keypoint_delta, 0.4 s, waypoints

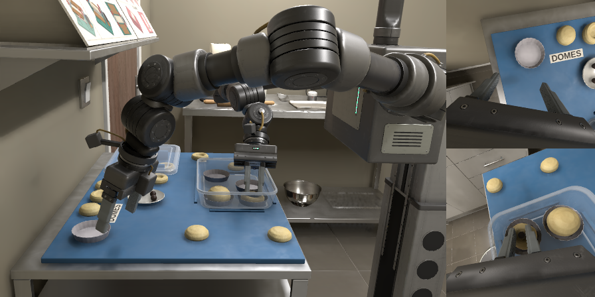R 91 384 945, -6 73 -68, -100 0 8, 20. L -192 352 715, -32 94 12, 35 0 94, 85. Base. Camera 430, 1 28 96, 100 -4 0

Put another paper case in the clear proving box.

R499488502509500499491499500 L489501507 B500500500
